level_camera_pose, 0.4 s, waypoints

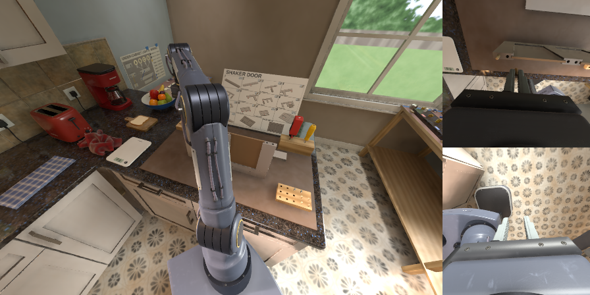R 348 468 -285, -1 100 0, 42 0 -91, 32. L -141 354 571, 0 100 -3, 93 -1 -36, 6. Base. Head 65 45. Camera 1594, 0 70 71, 100 0 0
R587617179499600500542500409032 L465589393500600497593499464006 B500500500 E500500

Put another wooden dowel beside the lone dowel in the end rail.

L460596399501600499593499464000 E499500
